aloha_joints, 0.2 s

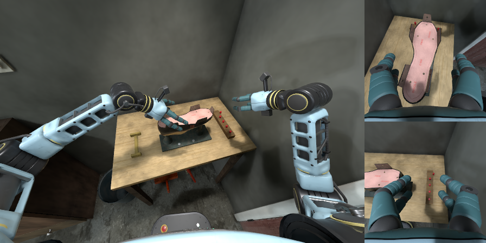R joints 14 35 12 130 46 -91 95, 514 -297 262, 74 20 -64, 25 -97 0, 55, tips 19 -35 131, 19 36 132, -19 36 132, -19 -36 132. L joints 66 41 -64 110 -100 57 -96, 496 -9 224, 26 -68 -68, -93 -36 0, 112, tips 19 66 131, 19 -66 131, -19 -66 131, -19 66 131. Torso joints 699. Base. Head -5 49. Camera 131 -8 596, 66 -5 -75, -8 -100 0
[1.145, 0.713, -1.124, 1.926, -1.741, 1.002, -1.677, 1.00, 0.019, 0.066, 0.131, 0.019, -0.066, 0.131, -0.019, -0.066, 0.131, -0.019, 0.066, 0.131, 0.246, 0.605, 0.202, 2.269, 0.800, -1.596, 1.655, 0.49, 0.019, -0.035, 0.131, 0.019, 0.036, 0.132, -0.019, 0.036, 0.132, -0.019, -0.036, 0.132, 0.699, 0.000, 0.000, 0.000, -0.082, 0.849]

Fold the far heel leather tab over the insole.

[1.097, 0.742, -1.151, 1.998, -1.808, 0.963, -1.631, 1.00, 0.019, 0.067, 0.131, 0.019, -0.066, 0.131, -0.019, -0.066, 0.131, -0.019, 0.066, 0.131, 0.307, 0.575, 0.070, 2.232, 0.751, -1.563, 1.667, 0.32, 0.019, -0.023, 0.131, 0.019, 0.024, 0.132, -0.019, 0.024, 0.132, -0.019, -0.024, 0.132, 0.699, 0.000, 0.000, 0.000, -0.081, 0.849]
